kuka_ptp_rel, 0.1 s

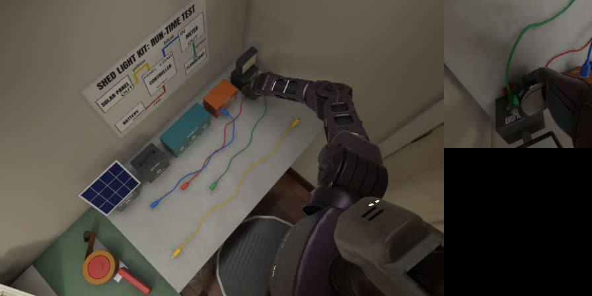R joints 7 57 -33 59 46 -33 -94, 372 -580 44, 32 -81 -50, 15 56 -81, 23, tips 13 22 104, 20 57 105, 6 57 105, -8 33 53, -18 33 47. Torso joints 879. Base. Camera 227 45 1075, 14 -30 -94, -91 -41 0

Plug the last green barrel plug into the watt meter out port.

; hold
